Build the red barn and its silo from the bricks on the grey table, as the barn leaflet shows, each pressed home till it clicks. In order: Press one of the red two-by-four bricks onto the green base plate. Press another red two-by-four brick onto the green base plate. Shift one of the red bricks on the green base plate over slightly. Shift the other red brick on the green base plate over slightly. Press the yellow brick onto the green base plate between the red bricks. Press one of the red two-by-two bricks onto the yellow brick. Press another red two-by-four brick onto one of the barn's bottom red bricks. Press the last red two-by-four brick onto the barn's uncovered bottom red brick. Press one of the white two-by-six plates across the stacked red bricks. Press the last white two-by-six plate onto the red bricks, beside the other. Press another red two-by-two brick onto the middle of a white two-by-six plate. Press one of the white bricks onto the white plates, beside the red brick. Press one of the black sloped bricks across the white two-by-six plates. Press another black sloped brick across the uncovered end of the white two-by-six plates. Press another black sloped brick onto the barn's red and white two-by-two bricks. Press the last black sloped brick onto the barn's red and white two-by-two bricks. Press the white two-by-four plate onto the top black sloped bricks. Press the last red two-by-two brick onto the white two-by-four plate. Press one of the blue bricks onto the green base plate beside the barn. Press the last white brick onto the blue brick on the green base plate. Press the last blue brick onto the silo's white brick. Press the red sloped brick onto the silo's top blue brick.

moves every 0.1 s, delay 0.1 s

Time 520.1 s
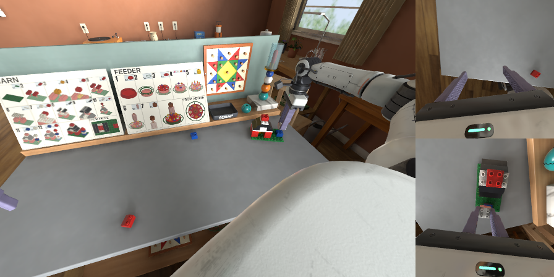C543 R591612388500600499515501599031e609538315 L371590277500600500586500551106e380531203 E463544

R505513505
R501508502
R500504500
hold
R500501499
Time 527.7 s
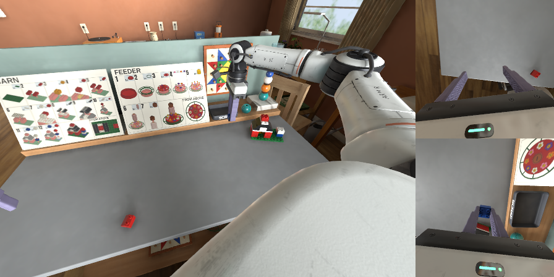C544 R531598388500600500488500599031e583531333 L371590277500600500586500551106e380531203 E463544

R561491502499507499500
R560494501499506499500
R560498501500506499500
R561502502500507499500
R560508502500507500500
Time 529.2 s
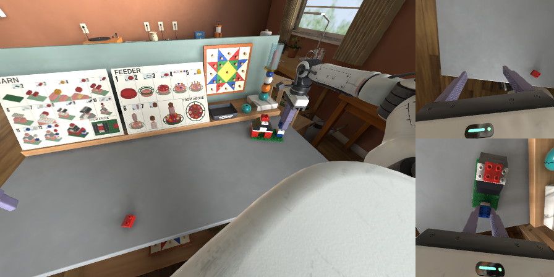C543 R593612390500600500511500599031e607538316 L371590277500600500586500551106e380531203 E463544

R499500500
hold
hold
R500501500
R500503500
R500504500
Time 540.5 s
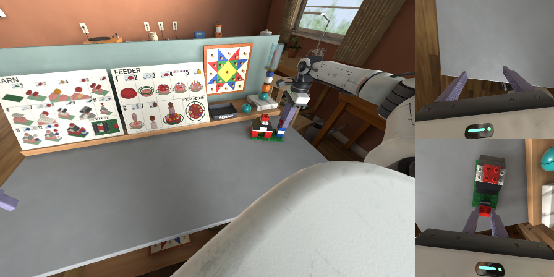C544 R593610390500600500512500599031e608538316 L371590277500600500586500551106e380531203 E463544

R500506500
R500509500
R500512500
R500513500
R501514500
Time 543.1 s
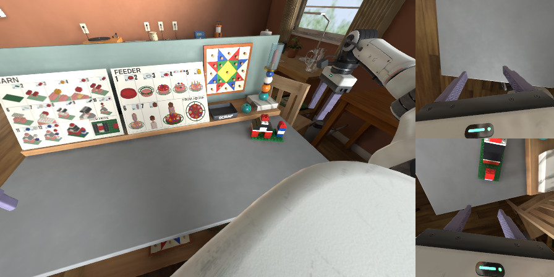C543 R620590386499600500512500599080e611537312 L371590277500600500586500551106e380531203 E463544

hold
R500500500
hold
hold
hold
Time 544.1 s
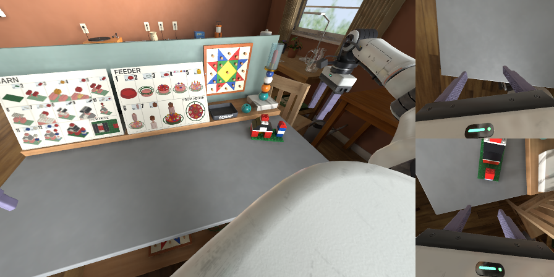C543 R620590386500600500512500599080e611537312 L371590277500600500586500551106e380531203 E463544

done
